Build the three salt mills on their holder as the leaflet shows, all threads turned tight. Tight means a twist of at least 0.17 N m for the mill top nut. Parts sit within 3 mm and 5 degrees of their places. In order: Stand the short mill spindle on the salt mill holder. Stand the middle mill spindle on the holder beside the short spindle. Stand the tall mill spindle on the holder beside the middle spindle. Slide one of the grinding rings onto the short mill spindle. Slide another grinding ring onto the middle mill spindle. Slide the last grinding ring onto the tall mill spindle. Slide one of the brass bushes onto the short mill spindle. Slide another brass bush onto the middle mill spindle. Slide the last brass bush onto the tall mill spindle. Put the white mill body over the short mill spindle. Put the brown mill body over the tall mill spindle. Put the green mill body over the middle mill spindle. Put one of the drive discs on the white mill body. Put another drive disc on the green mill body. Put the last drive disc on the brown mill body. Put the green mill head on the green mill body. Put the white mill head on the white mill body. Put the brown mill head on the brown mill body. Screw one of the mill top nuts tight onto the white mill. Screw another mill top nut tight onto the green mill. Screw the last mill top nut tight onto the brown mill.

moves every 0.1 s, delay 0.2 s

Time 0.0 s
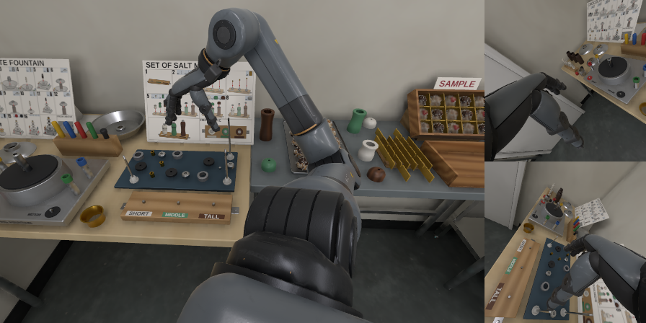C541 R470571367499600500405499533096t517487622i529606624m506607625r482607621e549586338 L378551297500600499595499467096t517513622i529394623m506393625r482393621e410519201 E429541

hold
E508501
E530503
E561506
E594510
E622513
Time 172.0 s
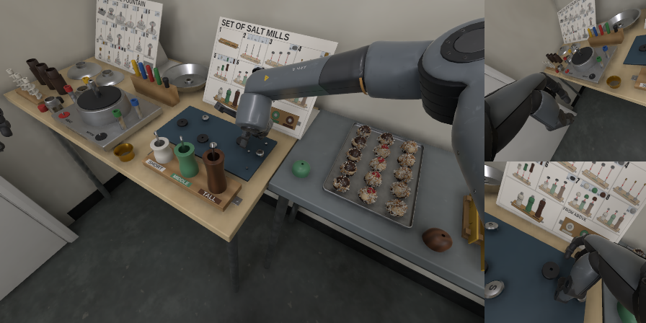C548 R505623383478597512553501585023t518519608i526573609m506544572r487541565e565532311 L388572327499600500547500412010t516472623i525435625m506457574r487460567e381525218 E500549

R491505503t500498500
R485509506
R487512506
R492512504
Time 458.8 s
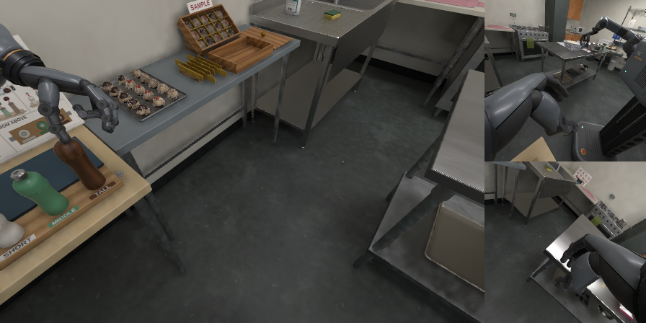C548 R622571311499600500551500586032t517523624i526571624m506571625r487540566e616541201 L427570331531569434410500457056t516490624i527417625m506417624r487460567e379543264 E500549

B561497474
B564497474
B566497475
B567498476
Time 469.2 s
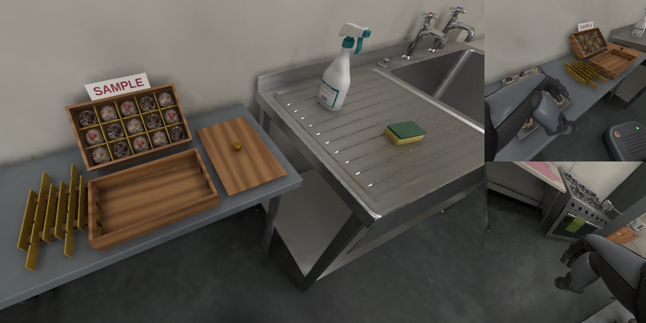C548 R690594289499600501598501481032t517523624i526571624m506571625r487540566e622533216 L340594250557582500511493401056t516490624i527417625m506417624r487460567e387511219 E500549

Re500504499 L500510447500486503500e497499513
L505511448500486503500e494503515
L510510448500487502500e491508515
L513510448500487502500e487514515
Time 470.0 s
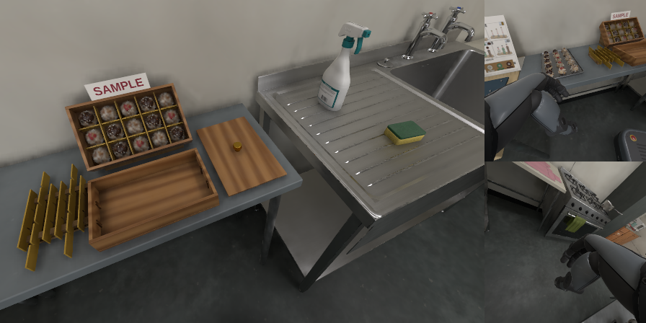C548 R690594289499600501598501481032t517523624i526571624m506571625r487540566e622534216 L344603204545586523551497414056t516490624i527417625m506417624r487460567e381516228 E500549

L512509460500490501500e489537490
L509507471500493501500
L505504485500496500500
hold
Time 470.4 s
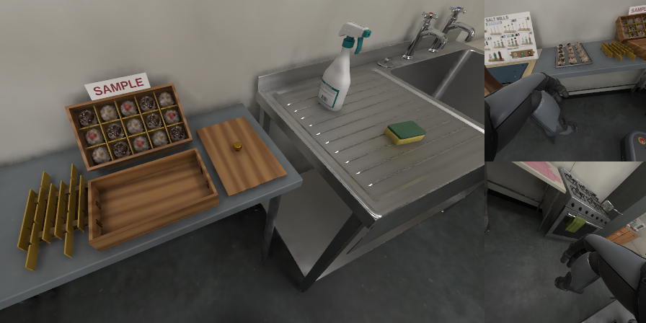C548 R690593289499600501598501481032t517523624i526571624m506571625r487540566e622534216 L349606185537588530565499424056t516490624i527417625m506417624r487460567e375534227 E500549

L500500501
hold
hold
R500502500 L500502500
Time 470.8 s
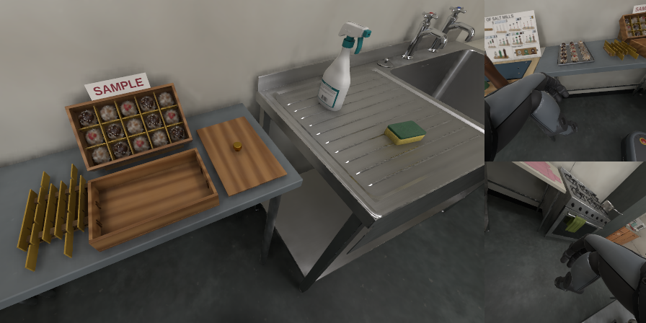C548 R690593289499600501598501481032t517523624i526571624m506571625r487540566e622534216 L350607183537588531566499425056t516490624i527417625m506417624r487460567e374538225 E500549

R500506500e500506500 L500506500e500504500
R500510500e500511500 L500510501e500509500
R500514500e500515500 L500514500e500514501
R500517500e500516500 L500517500e500517500
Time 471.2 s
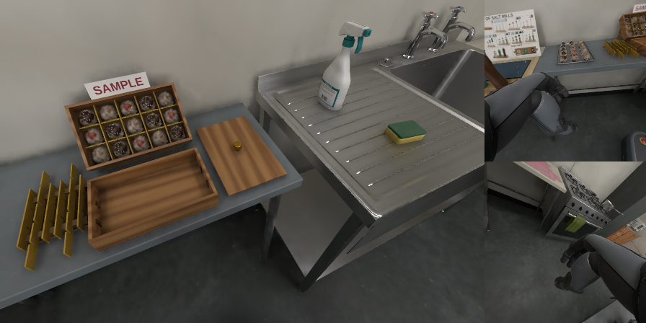C548 R690594289499600501598501481032t517523624i526571624m506571625r487540566e622533216 L350608183537588531566499425056t516490624i527417625m506417624r487460567e374537225 E500549

R500520500e500517501 L500521500e500519500
R500523500e500519501 L500523500e500521500
R500523500e500521501 L500523500e500522500
R500522500e500522500 L500522500e500522500
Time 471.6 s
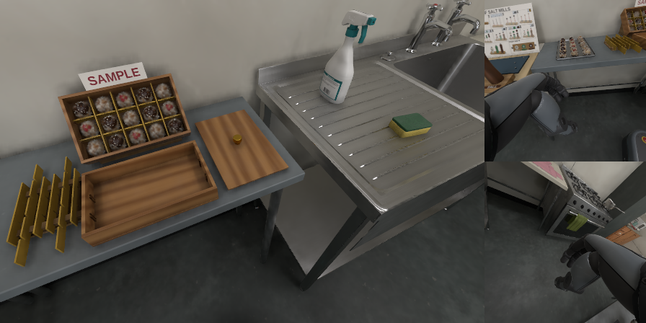C548 R690595289499600501598501481032t517523624i526571624m506571625r487540566e622533216 L350608183537588531566499425056t516490624i527417625m506417624r487460567e374537225 E500549

R500522500e500521500 L500522500e500522500
R500521499e500521500 L500521500e500521500
R500521500e500522500 L500521500e500521500
R500521500e500522500 L500521500e500521500
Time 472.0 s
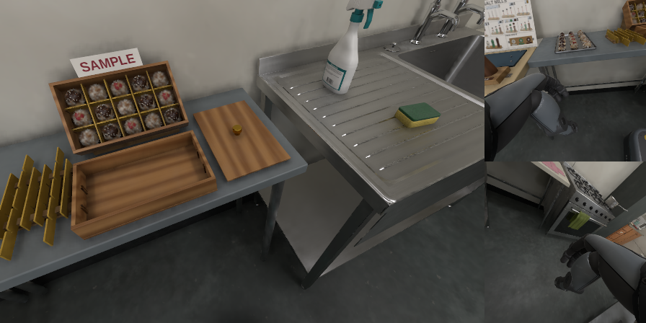C548 R690595289499600501598501481032t517523624i526571624m506571625r487540566e622532216 L350609183537588531566499425056t516490624i527417625m506417624r487460567e374537225 E500549

R500521500e500522500 L500522500e500521500
R500520500e500521500 L500520500e500520500
R500521500e500520500 L500520500e500521500
R500520500e500521500 L500520500e500521501
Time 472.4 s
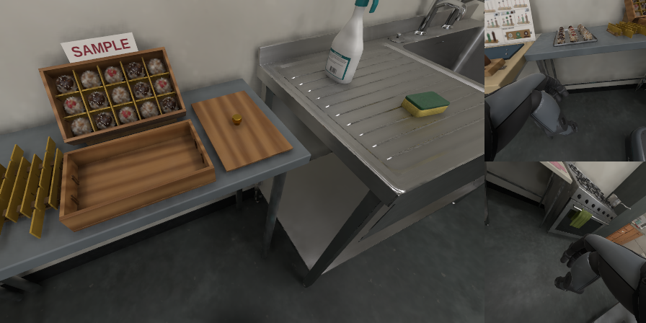C548 R690595289499600501598501481032t517523624i526571624m506571625r487540566e622533216 L350609183537588531566499425056t516490624i527417625m506417624r487460567e374537225 E500549

R500521500e500521500 L500521500e500521500
R500521500e500521500 L500521500e500520500
R500520500e500520500 L500520500e500520500
R500520500e500520500 L500520500e500520500
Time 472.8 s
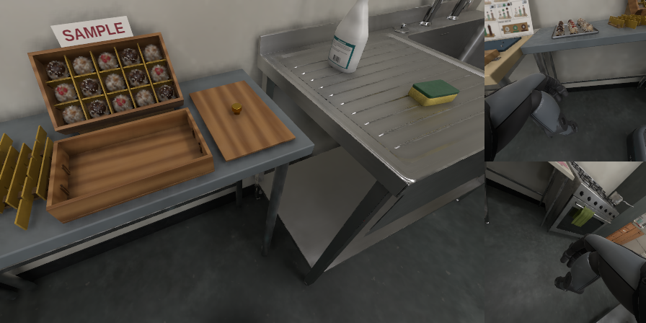C548 R690595289499600501598501481032t517523624i526571624m506571625r487540566e622533216 L350609183537588531566499425056t516490624i527417625m506417624r487460567e374537225 E500549

R500520500e500520500 L500520500e500520500
R500519500e500520500 L500519500e500520500
R500520500e500520500 L500520500e500520500
R500519500e500520500 L500520500e500520500
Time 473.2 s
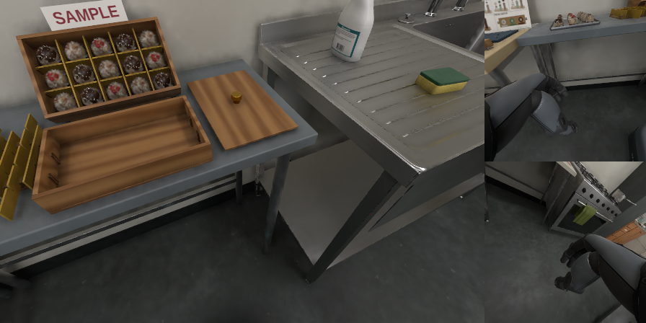C548 R690595289499600501598501481032t517523624i526571624m506571625r487540566e622533216 L350609183537588531566499425056t516490624i527417625m506417624r487460567e374537225 E500549

R500519500e500520500 L500520500e500520500
R500520500e500521500 L500520500e500520500
R500522500e500521500 L500521500e500521500
R500522500e500521500 L500521500e500521500
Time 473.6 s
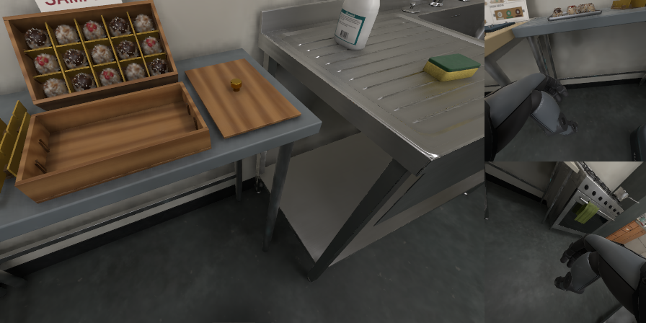C548 R690595289499600501598501481032t517523624i526571624m506571625r487540566e622533216 L350609183537588531566499425056t516490624i527417625m506417624r487460567e374537225 E500549

R500520500e500521500 L500521500e500521500
R500520500e500521500 L500520500e500520500
R500520500e500520500 L500520500e500520500
R500520500e500520500 L500520500e500520500
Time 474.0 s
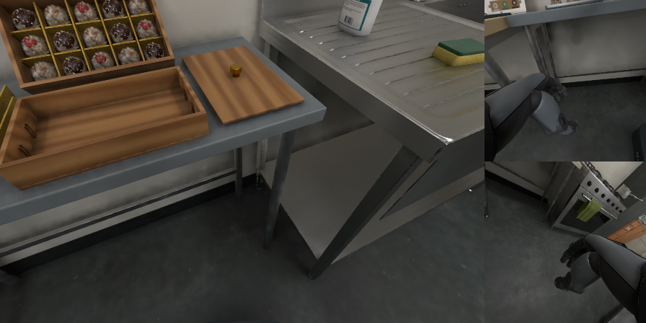C548 R690595289499600501598501481032t517523624i526571624m506571625r487540566e622533216 L350609183537588531566499425056t516490624i527417625m506417624r487460567e374537225 E500549

R500518500e500520500 L500519500e500519501
R500515500e500519499 L500515500e500517501
R500511500e500517499 L500511500e501514501
R500508500e500511500 L500507500e501509501
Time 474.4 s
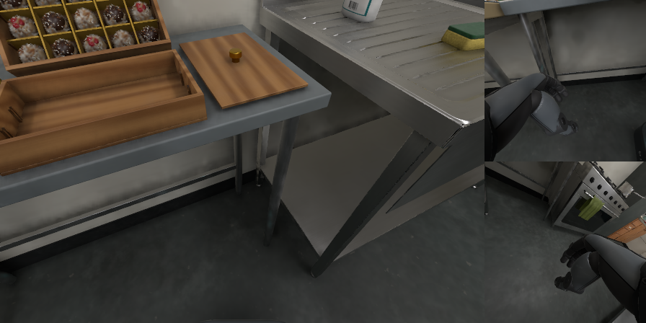C548 R690595289499600501598501481032t517523624i526571624m506571625r487540566e622533216 L350609183537588531566499425056t516490624i527417625m506417624r487460567e374537225 E500549

Re500505500 L500503500
hold
hold
hold
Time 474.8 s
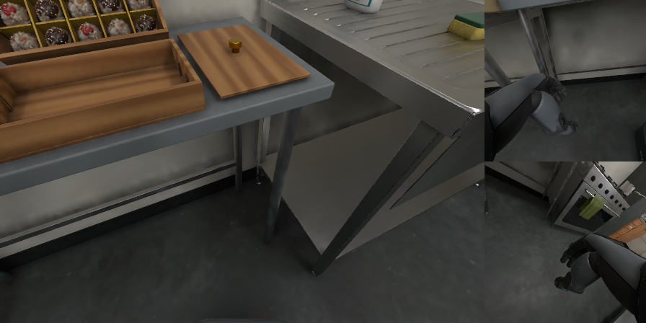C548 R690593289499600501598501481032t517523624i526571624m506571625r487540566e622534216 L350607183537588531566499425056t516490624i527417625m506417624r487460567e374537225 E500549

hold
R500501500 L500501500
R500504500e500503500 L500504500e500503500
R500508500e500508500 L500508500e500508500
R500511500e500512500 L500512500e500512500
R500515500e500516500 L500515500e500515500
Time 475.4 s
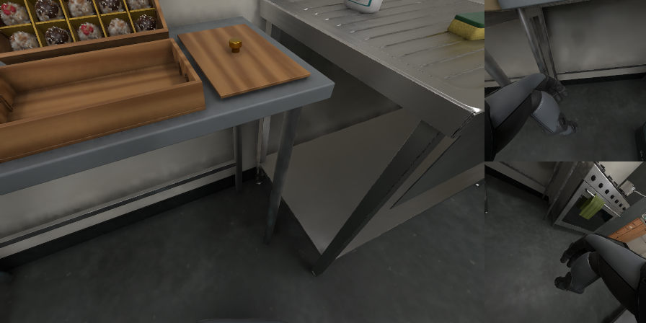C548 R690594289499600501598501481032t517523624i526571624m506571625r487540566e622533216 L350607183537588531566499425056t516490624i527417625m506417624r487460567e374537225 E500549

R500519500e500518500 L500519500e500518500
R500523500e500519501 L500522500e500521500
R500526500e500520501 L500525500e500524500
R500525500e500522501 L500526500e500524500
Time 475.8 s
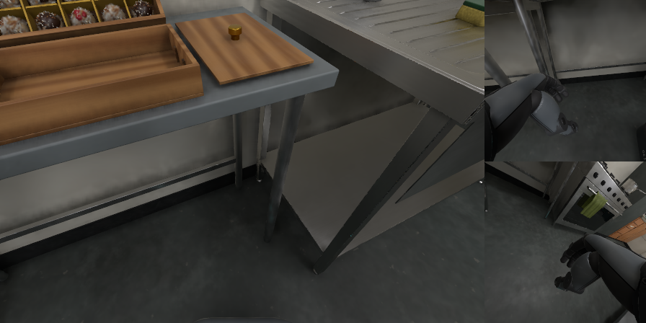C548 R690594289499600501598501481032t517523624i526571624m506571625r487540566e622533216 L350608183537588531566499425056t516490624i527417625m506417624r487460567e374536225 E500549

R500523500e500523500 L500524500e500523500
R500523500e500523500 L500523500e500523500
R500522500e500523500 L500522500e500522500
R500521500e500523500 L500521500e500522500
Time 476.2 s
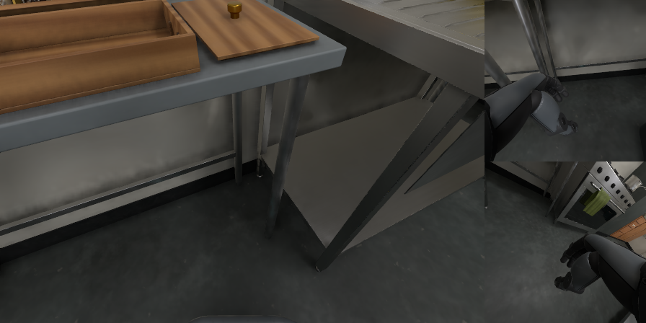C548 R690595289499600501598501481032t517523624i526571624m506571625r487540566e622532216 L350609183537588531566499425056t516490624i527417625m506417624r487460567e374537225 E500549

R500523500e500523500 L500523500e500523500
R500524499e500522500 L500524500e500523500
R500521500e500522500 L500522500e500522500
R500521500e500522500 L500521500e500521500
